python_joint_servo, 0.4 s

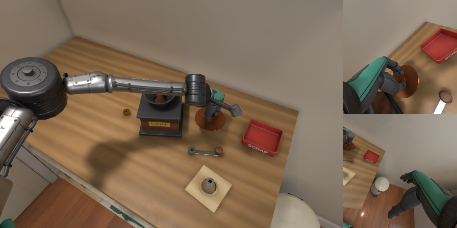R joints 104 57 -57 124 -102 103 -119, 441 -170 1131, 0 0 -100, 100 0 0, 96, tips 15 -12 123, 21 106 124, 4 106 125, -13 107 122, -28 104 102. L joints 108 43 -110 85 64 -56 63, 658 222 889, 0 1 -100, -99 -16 0, 19, tips 15 -29 124, 24 -63 125, 6 -63 125, -10 -42 57, -22 -41 52. Torso joints 215. Base. Camera 270 3 1429, 43 46 -78, 70 -71 -3
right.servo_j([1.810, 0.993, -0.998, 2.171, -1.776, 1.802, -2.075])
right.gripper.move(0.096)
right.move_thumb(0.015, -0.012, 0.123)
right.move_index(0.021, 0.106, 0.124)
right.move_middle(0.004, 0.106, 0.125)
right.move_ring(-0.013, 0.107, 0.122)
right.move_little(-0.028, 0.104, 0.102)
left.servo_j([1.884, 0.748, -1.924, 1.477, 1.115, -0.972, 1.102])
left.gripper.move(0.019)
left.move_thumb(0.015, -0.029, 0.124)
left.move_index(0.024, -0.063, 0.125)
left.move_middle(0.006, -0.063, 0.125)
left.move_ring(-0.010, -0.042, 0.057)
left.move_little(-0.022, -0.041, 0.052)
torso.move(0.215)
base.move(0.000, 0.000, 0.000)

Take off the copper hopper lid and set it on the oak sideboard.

right.servo_j([1.809, 0.994, -0.998, 2.171, -1.776, 1.802, -2.075])
left.servo_j([1.799, 0.732, -1.932, 1.444, 1.049, -0.894, 1.128])
left.gripper.move(0.005)
left.move_thumb(0.017, -0.049, 0.118)
left.move_index(0.022, -0.052, 0.122)
left.move_middle(0.005, -0.054, 0.121)
left.move_ring(-0.011, -0.042, 0.056)
left.move_little(-0.021, -0.041, 0.051)
